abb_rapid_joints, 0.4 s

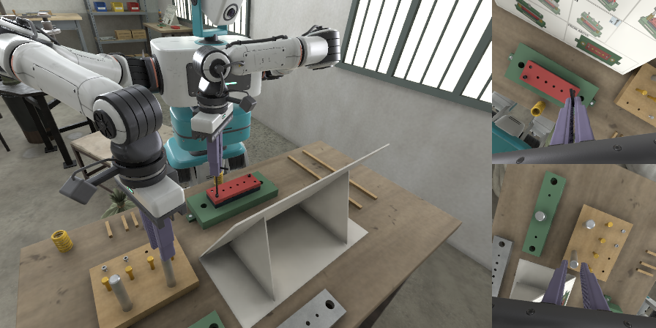R joints 121 38 -124 79 -64 82 102, 537 -277 148, 0 0 -100, -94 -34 0, 25. L joints 110 -5 -93 85 110 -87 -45, 365 -106 154, 1 0 -100, 72 -70 0, 4. Torso joints 310. Base. Camera 854 -282 539, -72 39 -58, 45 89 4
T_ROB_R: MoveAbsJ [121.1,38.2,-123.7,78.9,-63.7,82.5,101.8], vmax, fine, tool0;
T_ROB_R: g_MoveTo 24.6;
T_ROB_L: MoveAbsJ [110.4,-5.2,-93.0,84.5,110.4,-87.3,-45.4], vmax, fine, tool0;
T_ROB_L: g_MoveTo 4.2;
Set_torso [309.8];
Set_base [0.0,0.0,0.0];

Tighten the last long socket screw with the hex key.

T_ROB_L: MoveAbsJ [115.5,-5.7,-98.3,84.3,116.5,-82.4,7.4], vmax, fine, tool0;
T_ROB_L: g_MoveTo 0.0;
